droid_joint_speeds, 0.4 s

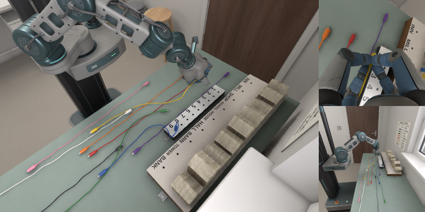R joints 58 -86 50 80 -28 24 68, 571 251 840, 12 55 -82, 93 -35 -10, 5, tips 0 -11 154, 10 0 153, 0 13 154, -14 0 156. Torso joints 550. Camera 841 -270 1404, -43 41 -80, 74 68 -5

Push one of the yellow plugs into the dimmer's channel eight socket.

[-0.25, 0.31, -0.02, -0.22, -0.01, 0.76, -0.39, 1.00, 0.000, 0.000, 0.000, 0.000, 0.000, 0.000, 0.000, 0.000, 0.000, 0.000, 0.000, 0.000, 0.000]
